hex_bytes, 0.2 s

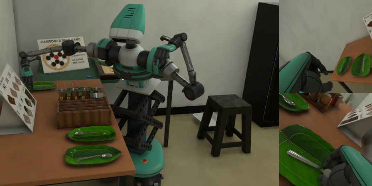R -739 797 2122, 10 100 3, 39 -1 -92, 11, tips 15 29 124, 15 65 125, 7 44 74, -10 41 65, -22 39 59. L 118 466 1649, -31 88 -37, 55 48 68, 8, tips 15 -30 125, 15 -63 126, 7 -44 74, -10 -40 66, -21 -39 59. Base. Camera 816, 2 36 93, 100 -4 0

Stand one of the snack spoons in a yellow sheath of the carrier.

800800800800800800E13800800800800800800800800800800800800800800800800800800800800800E94800800800800800800800800800800800800800800800800800800
